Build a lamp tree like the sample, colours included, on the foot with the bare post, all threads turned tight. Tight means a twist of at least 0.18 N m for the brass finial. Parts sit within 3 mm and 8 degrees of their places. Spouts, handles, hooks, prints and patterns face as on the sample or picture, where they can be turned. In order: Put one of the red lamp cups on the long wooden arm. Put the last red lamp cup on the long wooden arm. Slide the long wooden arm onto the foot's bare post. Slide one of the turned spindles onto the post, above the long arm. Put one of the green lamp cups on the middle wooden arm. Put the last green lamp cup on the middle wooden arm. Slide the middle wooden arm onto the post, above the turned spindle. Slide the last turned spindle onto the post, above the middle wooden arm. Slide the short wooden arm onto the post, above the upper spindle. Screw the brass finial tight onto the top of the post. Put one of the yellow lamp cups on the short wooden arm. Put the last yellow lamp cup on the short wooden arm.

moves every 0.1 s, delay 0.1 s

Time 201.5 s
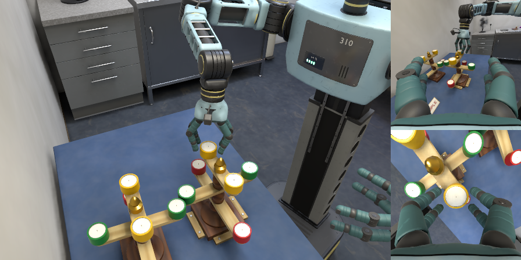C541 R507643403495598479401499517050t519467631i519533631m481533631r481467630e500584491 L571621338423507564564513576112t519566631i519434631m481434631r481566631e661633361

R512475524
R513473524
R514473523
R515472523
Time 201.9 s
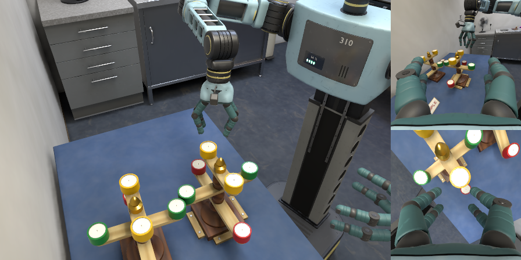C541 R512634411495597478401498517050t519467631i519533631m481533631r481467630e499581499 L571621338423507564564513576112t519566631i519434631m481434631r481566631e661633361

R515473523
R513476521
R510481517
R506489510
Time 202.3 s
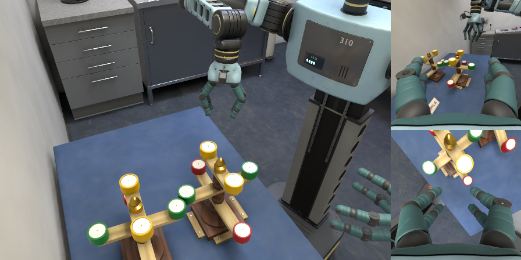C541 R517625418495597478401498517050t519467631i519533631m481533631r481467630e500578504 L571621338423507564564513576112t519566631i519434631m481434631r481566631e661633361

R503495505
hold
hold
hold
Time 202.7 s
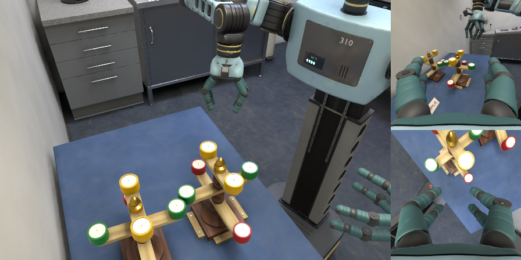C541 R517624419495598479401499517050t519467631i519533631m481533631r481467630e500577505 L571621338423507563564513576112t519566631i519434631m481434631r481566631e661633361

hold
hold
hold
hold
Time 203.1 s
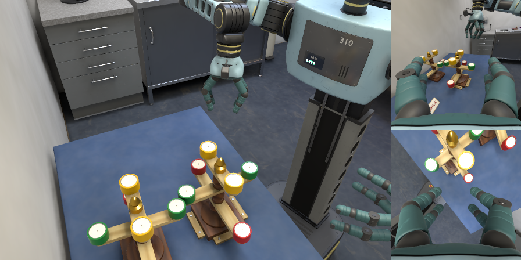C541 R517624419495598479401499517050t519467631i519533631m481533631r481467630e500577504 L571621338423507563564513576112t519566631i519434631m481434631r481566631e661633361

hold
hold
hold
hold
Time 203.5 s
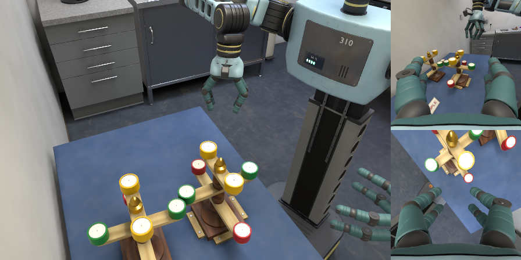C541 R517624419495598479401499517050t519467631i519533631m481533631r481467630e500577504 L571621338423507563564513576112t519566631i519434631m481434631r481566631e661633361

done
